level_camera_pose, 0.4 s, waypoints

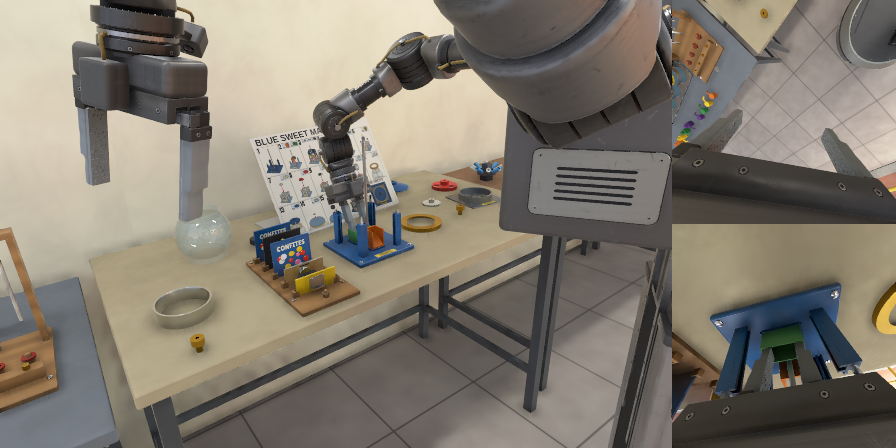R 30 444 1079, 23 93 -29, 84 -3 55, 31. L -190 114 403, -21 98 1, 87 19 -45, 110. Base. Camera 497, -2 37 93, 100 7 0
R507611520523593471584497555031 L453529351479598501587519455110 B500500500

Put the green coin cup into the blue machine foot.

R508612520517595474584500555034 L452529351479598501587519455110
